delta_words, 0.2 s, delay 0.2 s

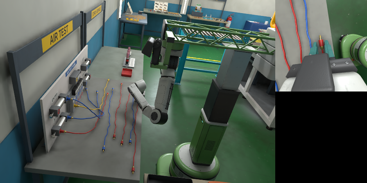R 118 934 1539, 2 87 50, 100 0 -4, 26. Base. Camera 953, 6 49 87, 99 -12 0

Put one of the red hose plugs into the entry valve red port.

R right 0 tipaway 0 close 26 B500500500
